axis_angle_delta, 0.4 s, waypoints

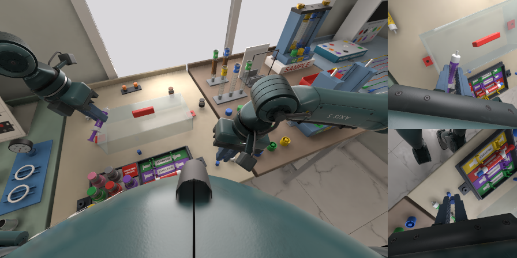R 305 -78 936, 1 25 -97, 6 97 25, 11. L 409 272 977, 18 -22 -96, -25 -95 17, 15. Base. Head 0 52. Camera 104 0 1311, 62 0 -79, 0 -100 0

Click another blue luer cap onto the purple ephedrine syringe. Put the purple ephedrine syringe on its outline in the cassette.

right position: 1.9 1.2 2.5; rotation: 0.19 0.20 -0.96 43.5; gripper: 0.0
left position: -1.8 -12.1 0.4; rotation: -0.26 -0.37 -0.89 43.9; gripper: 0.0
base: 0.0 0.0 0.0
head: 0.0 -0.1
